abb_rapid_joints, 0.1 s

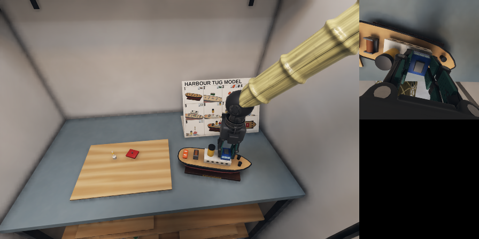R joints 151 26 11 133 -56 -35 65, 537 -245 131, 0 0 -100, -27 -96 0, 37. Torso joints 603. Camera 135 -10 661, 76 -8 -65, -11 -99 0
MoveAbsJ [151.5,26.1,11.5,132.9,-56.5,-34.8,65.0], vmax, fine, tool0;
g_MoveTo 37.0;
Set_torso [603.0];

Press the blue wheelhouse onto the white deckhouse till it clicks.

MoveAbsJ [151.4,26.1,11.4,132.9,-56.5,-34.7,65.0], vmax, fine, tool0;
g_MoveTo 54.2;
